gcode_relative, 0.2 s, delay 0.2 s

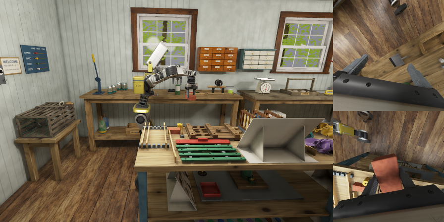R 424 -225 1063, 0 0 -100, 91 42 0, 55. L 362 428 1092, 0 0 -100, -71 71 1, 110. Base. Camera 121 -1854 1403, 5 96 -28, 100 -5 1

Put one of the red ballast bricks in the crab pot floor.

T1 G91 G1 X0.9 Y1.0 Z-0.7 A0.0 B0.0 C0.0 S44.5
T2 G91 G1 X-0.1 Y1.2 Z-0.5
M100 (base) 3.8 0.0 -0.5
